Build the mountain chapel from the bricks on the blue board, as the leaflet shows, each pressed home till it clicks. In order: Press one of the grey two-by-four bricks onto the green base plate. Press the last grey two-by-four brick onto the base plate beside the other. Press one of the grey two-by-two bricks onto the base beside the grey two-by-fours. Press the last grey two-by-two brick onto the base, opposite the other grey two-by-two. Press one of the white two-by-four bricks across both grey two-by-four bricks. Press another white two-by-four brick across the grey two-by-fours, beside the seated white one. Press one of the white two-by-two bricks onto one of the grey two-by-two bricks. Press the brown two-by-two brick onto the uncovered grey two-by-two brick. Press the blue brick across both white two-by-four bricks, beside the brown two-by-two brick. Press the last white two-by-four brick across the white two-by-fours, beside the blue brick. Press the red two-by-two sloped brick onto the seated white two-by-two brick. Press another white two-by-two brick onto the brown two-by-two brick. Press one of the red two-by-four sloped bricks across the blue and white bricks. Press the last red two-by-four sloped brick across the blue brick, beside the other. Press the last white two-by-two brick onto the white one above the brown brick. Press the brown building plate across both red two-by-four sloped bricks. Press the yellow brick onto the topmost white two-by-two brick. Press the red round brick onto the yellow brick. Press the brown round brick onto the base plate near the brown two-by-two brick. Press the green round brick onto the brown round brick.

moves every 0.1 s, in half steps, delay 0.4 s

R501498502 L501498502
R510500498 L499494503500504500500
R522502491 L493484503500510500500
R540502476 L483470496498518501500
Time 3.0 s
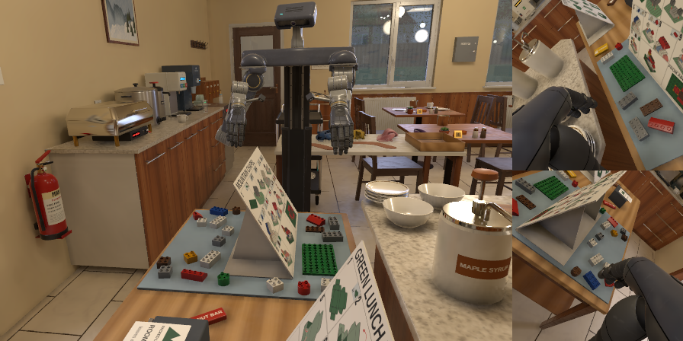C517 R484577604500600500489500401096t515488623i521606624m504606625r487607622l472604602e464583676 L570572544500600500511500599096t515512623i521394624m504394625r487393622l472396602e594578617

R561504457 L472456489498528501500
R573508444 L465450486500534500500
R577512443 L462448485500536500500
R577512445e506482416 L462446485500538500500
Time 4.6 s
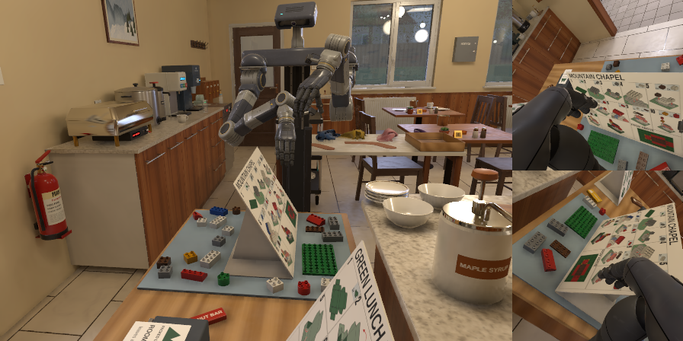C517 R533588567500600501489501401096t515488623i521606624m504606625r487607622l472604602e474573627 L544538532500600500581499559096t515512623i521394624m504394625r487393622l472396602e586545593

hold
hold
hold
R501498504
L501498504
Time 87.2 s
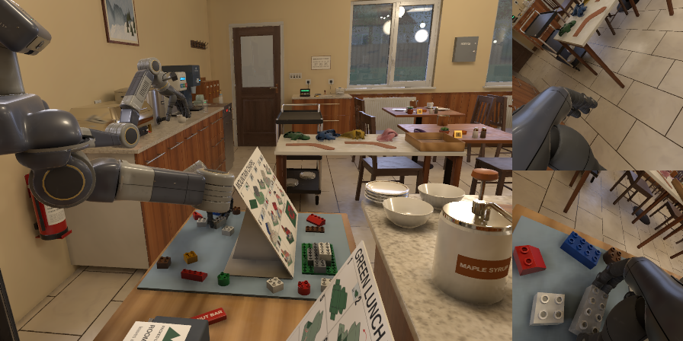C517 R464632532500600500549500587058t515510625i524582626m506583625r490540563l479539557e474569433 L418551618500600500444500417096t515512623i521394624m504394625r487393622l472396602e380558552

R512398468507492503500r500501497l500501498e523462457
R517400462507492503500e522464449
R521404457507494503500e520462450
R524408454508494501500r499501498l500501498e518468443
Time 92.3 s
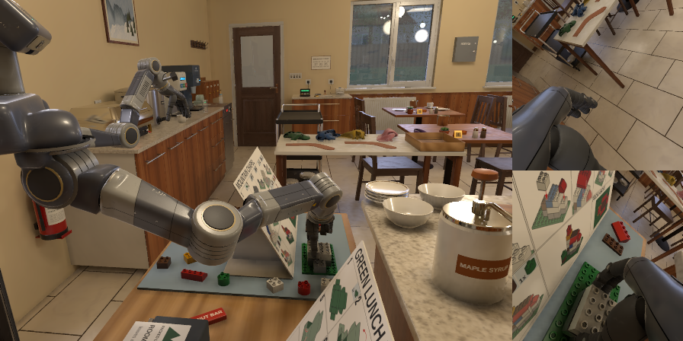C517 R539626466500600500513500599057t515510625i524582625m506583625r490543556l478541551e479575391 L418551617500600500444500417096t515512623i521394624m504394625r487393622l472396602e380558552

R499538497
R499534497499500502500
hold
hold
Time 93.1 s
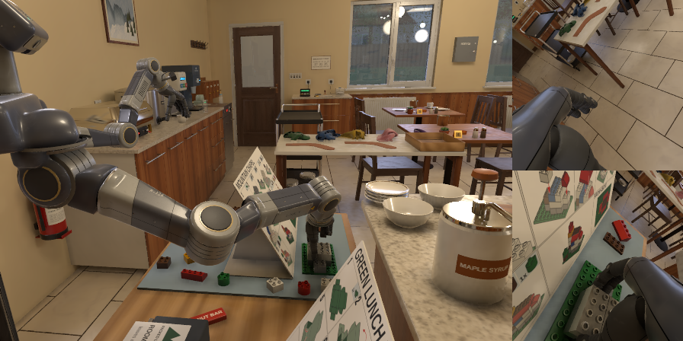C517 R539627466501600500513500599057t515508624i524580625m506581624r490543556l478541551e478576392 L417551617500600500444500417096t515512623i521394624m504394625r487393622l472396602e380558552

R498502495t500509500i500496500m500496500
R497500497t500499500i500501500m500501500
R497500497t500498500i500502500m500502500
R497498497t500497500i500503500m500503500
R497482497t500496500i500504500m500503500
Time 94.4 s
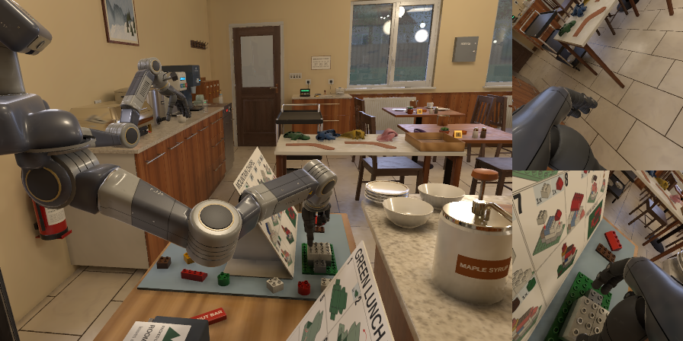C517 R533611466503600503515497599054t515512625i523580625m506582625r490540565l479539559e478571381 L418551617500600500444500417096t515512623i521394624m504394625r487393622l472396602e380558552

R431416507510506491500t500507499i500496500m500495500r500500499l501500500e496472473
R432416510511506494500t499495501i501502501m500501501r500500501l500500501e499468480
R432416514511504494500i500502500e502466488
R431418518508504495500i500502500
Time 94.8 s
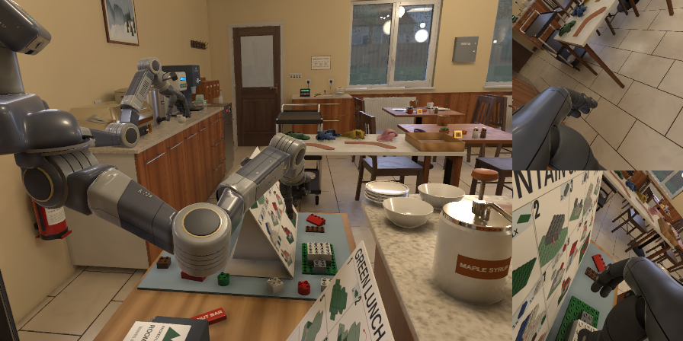C517 R521594467510599510519488597047t515516624i523577625m506579625r490540566l479539559e476569373 L418551617500600500444500417096t515512623i521394624m504394625r487393622l472396602e380558552

R429424524505506498500
R422440534504506500500
R417460543503506499500
R415494548502506501500e519466544
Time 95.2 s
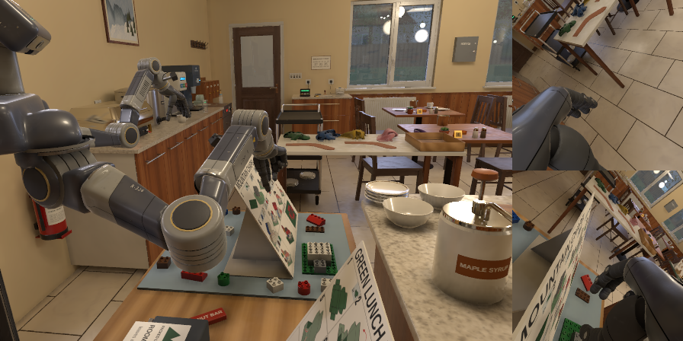C517 R506575470518597518522479595043t515518624i524576626m506576625r490540566l479539560e475562367 L418551617500600500444500417096t515512623i521394624m504394625r487393622l472396602e380558552

R418528552500506504500e519478550 Le500498500
R432556553497504507500
R447572553495504507500
R465584551495506509500
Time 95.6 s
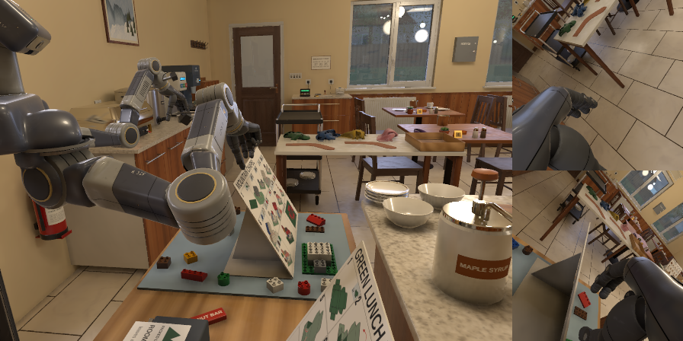C517 R490562478520596520526475593045t515517625i523577625m506577626r490540566l478539560e479552372 L418551617500600500444500417096t515512623i521394624m504394625r487393622l472396602e380558552

R480588552494506510500e508530563
R491592552491506512500e505532560
R498592549489506511500e500536560
R502594546491506512500e495536556
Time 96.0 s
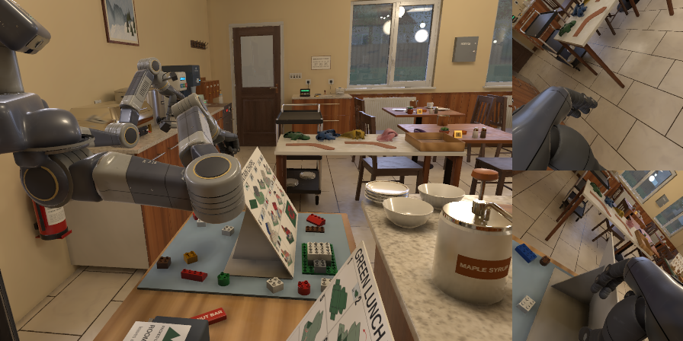C517 R475573490517597517531478593045t515517625i523577625m506577626r490540566l478539560e482551385 L418551617500600500444500417096t515512623i521394624m504394625r487393622l472396602e380558552

R504596545491506512500
R508594542492504510500
R510592536492504510500
R508582524493504506500e488532532
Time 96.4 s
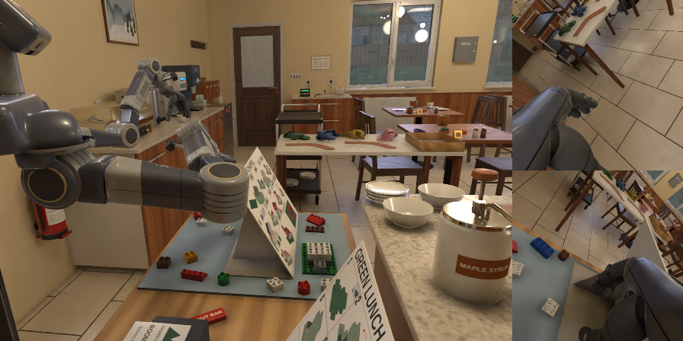C517 R472596503508599508537489592045t515517625i523577625m506577626r490540566l478539560e483560401 L418551618500600500444500417096t515512623i521394624m504394625r487393622l472396602e380558553

R505566515e490524520
R503544508500500500500
R500526500
R499512497
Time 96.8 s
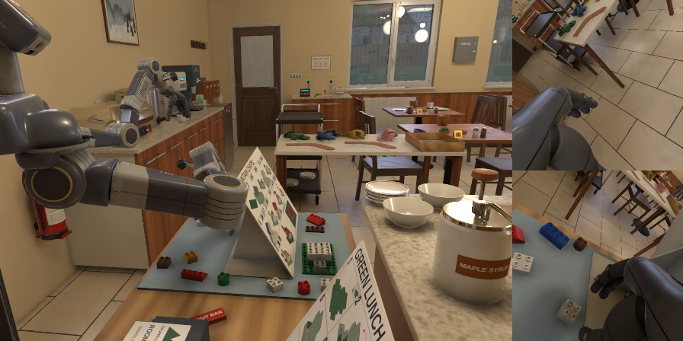C517 R473615511501600502541498591045t515517625i523577625m506577626r490540566l478539560e481568409 L418551618500600500444500417096t515512623i521394624m504394625r487393622l472396602e380558553

hold
R501498498
hold
hold
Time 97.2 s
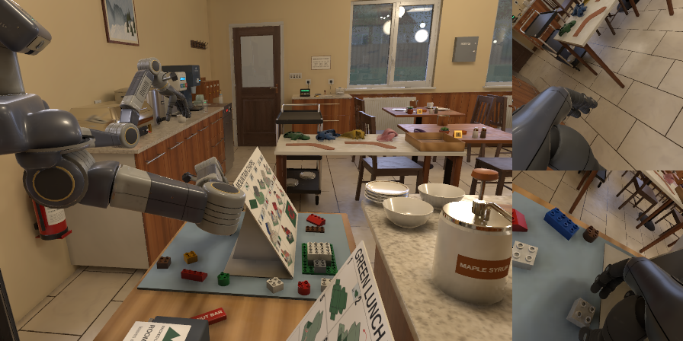C517 R474626513500600500541500591045t515517625i523577625m506577626r490540566l478539560e480572412 L418551618500600500444500417096t515512623i521394624m504394625r487393622l472396602e380558553

hold
hold
R501498496
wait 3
R500514500
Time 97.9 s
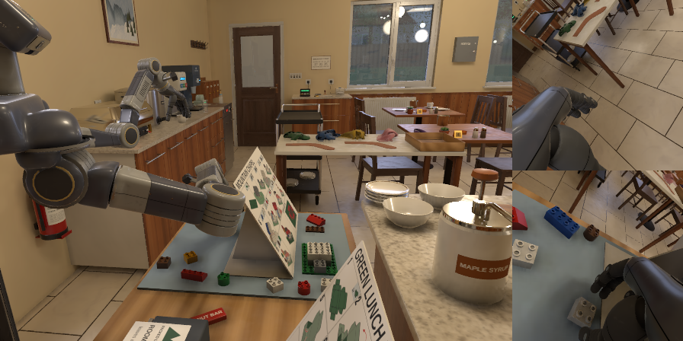C517 R474627513500600500541500591045t515517625i523577625m506577626r490540566l478539560e479572411 L418551618500600500444500417096t515512623i521394624m504394625r487393622l472396602e380558553

R502530501t500503500i500497500m500497500
R500532500t501507499m500497499r500500499l501500499
R499524497t500505500i500497500m500497500r500501500l501500500
R499514497t500511500i500490500m500490500r500501500
R499506497t500510500i500488500m500488500r500500501
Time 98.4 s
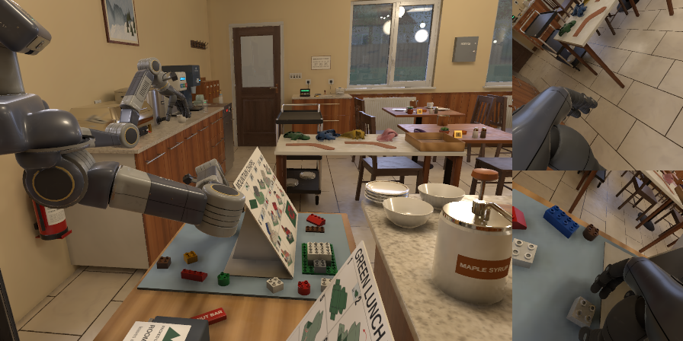C517 R474628513500600500541500591045t515517625i523577625m506577626r490540566l478539560e479573411 L418551618500600500444500417096t515512623i521394624m504394625r487393622l472396602e380558553

Rt500510500i500489500m500488500
Rt501509497i499497498m500497498r500500499l500500499
Rt502523492i498493496m499493495r500500497l500500497
Rt504533486i498487495m499488493
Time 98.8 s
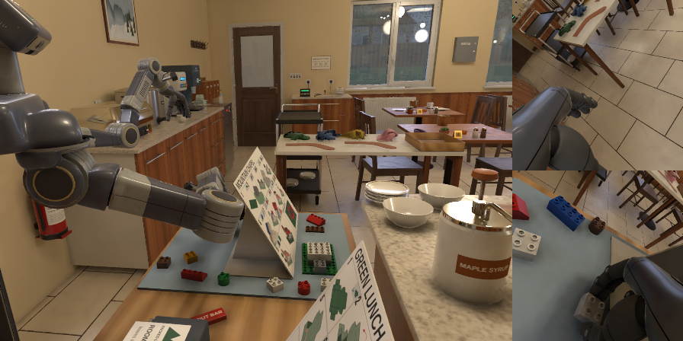C517 R475633514500600500541500591030t515525625i524570626m506570626r490541566l479539560e478576412 L418551618500600500444500417096t515512623i521394624m504394625r487393622l472396602e380558553

Rt503530488r500500497l501500497
Rt503530488i499482495m499484494r500500497l501500497
R499490497500502500500i498482495r500500497
R499474497500504500500r500500497l500500498e505484504
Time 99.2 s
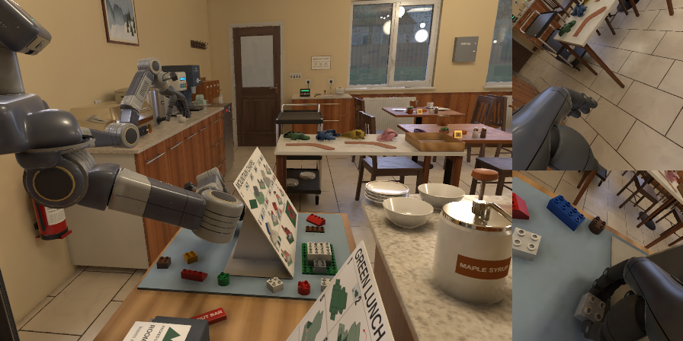C517 R474634514500600500541500591027t515526624i523568625m506568625r490540565l479539559e478576412 L418551618500600500444500417096t515512623i521394624m504394625r487393622l472396602e380558553

R498446495503508499500m500484494r500500497l500500498e510472502
R497418490504516495500e511470500
R496402483507524494500r500501497l500501498e511464498
R492398476507526492500e511460498
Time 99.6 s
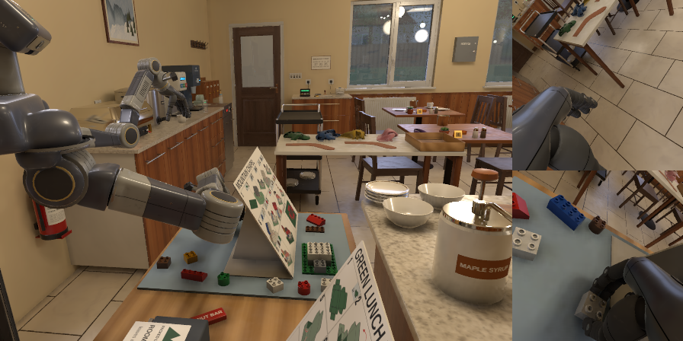C517 R474633514500600500542500591026t515528624i524569625m506569625r490540561l479539555e478576412 L418551618500600500444500417096t515512623i521394624m504394625r487393622l472396602e380558553

R493400469508524490500e510462495
R493402463511524489500t502530488r499501499l500501499e509462493
R492402458510526491500e509460493
R494404455510526491500e508458495
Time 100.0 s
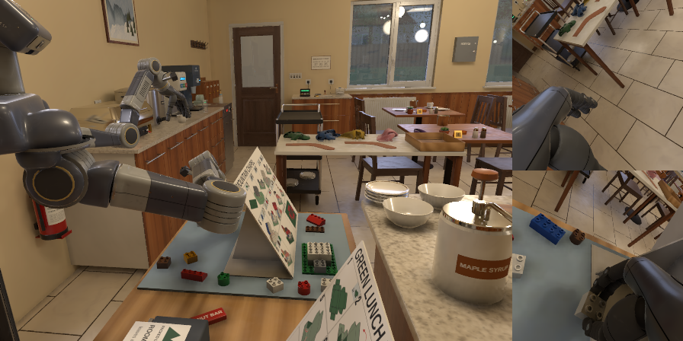C517 R474614511504600504554495584026t515528624i523569625m506569625r491540558l479540553e481567411 L418551618500600500444500417096t515512623i521394624m504394625r487393622l472396602e380558553

R497406452511526494500r500501499l500501499e505460491
R501406449510524495500e504460489
R511408449510524495500e503456486
R523412451508526497500
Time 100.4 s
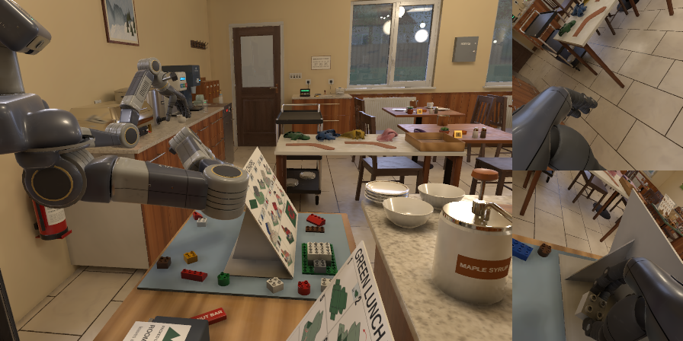C517 R473595505511599510567485573025t515528624i523569625m506569625r490541557l479541551e483561409 L418551618500600500444500417096t515512623i521394624m504394625r487393622l472396602e380558553

R546424458507526498500
R571444465506524500500
R588468472506524502500e500496466
R596496475505524504500e500506468
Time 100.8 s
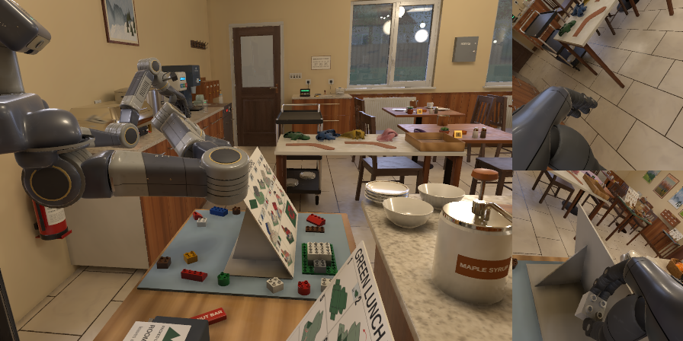C517 R474575494518597516578476557025t515528624i523569625m506569625r490542556l478542551e484551406 L418551618500600500444500417096t515512623i521394624m504394625r487393622l472396602e380558552

R593520470504524506500e498516467
R585538462504524506500e497528464
R576552454502524507500e496536462
R566562451501526509500e494536466
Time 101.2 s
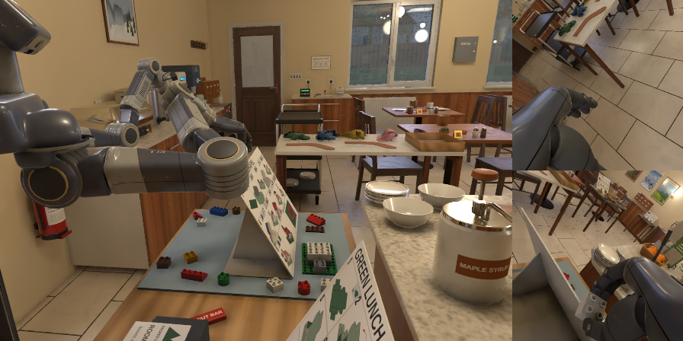C517 R488562487521596517588474540025t515528624i523569625m506569625r490542556l478542551e484547400 L418551618500600500444500417096t515512623i521394624m504394625r487393622l472396602e380558553

R560568450500526511500
R557570451498524512500
R554574454496524511500
R554576454494526510500e494526493
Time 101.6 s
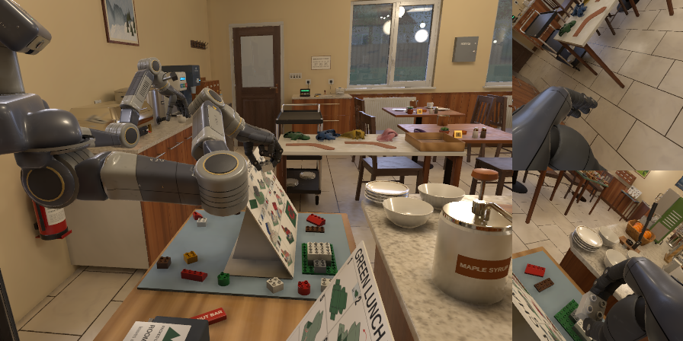C517 R508570479519597515595478523025t515528624i523569625m506569625r490542556l478542551e484553392 L418551618500600500444500417096t515512623i521394624m504394625r487393622l472396602e380558553

R553576456493524512500e496522500
R551576457493522512500e496522500
R548578459494516510500
R548578459493508508500
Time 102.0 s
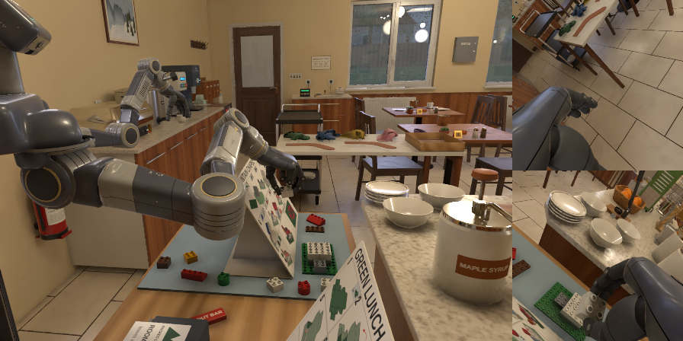C517 R521586469512599510599487504025t515528624i523569625m506569625r490542556l478542551e482561386 L418551617500600500444500417096t515512623i521394624m504394625r487393622l472396602e380558553

R542572463493502508500
R533562470
R522546481e494516498
R511530489500500500500e498506499
